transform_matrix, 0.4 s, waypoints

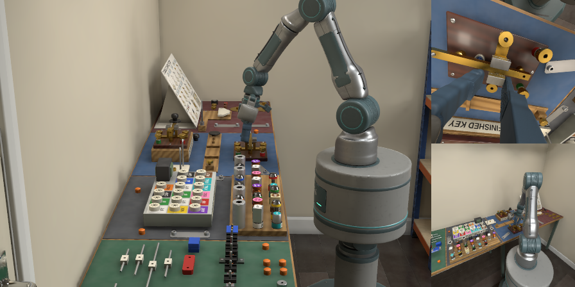R 396 -259 830, 17 7 -98, 16 98 10, 37. Base. Camera 793 2131 1626, -11 -94 -32, -99 12 -1
matrix: -0.973 0.158 0.170 0.396 0.173 0.982 0.073 -0.259 -0.156 0.100 -0.983 0.830; gripper: 0.037
base: 0.000 0.000 0.000

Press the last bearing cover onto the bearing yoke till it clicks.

matrix: -0.973 0.158 0.171 0.400 0.172 0.982 0.072 -0.255 -0.156 0.100 -0.983 0.850
